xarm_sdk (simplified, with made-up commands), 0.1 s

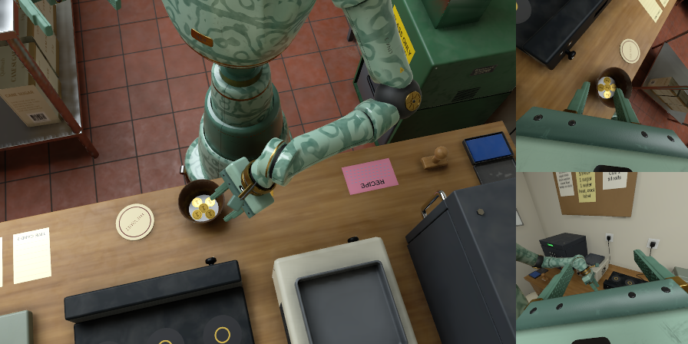R 368 -44 510, 30 95 -7, 93 -28 22, 110. L 416 234 129, 41 -40 -82, -37 -89 26, 44. Camera 670 481 1100, -34 -21 -92, -54 84 0
right.set_servo_cartesian([368.0, -43.5, 510.1, 108.0, -76.8, 144.8])
right.set_gripper_position(850)
left.set_servo_cartesian([416.2, 233.6, 129.0, 162.7, -30.7, -13.3])
left.set_gripper_position(343)

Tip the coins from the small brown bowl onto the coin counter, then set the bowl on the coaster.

right.set_servo_cartesian([367.7, -43.3, 510.2, 107.8, -76.8, 144.9])
left.set_servo_cartesian([417.6, 231.5, 122.2, 163.0, -30.4, -13.2])
